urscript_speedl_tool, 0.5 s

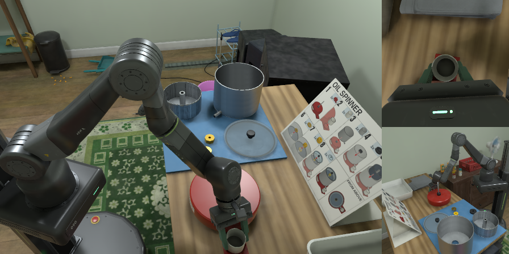R 126 822 367, 18 88 -44, -93 0 -37, 56. Base. Camera 1688, 0 70 72, 100 1 0

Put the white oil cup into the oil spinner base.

speedl(in_tool([-0.001, 0.000, 0.001, 0.00, 0.00, 0.00]), a=5)
rq_move(100)
set_base([0.000, 0.000, 0.000])
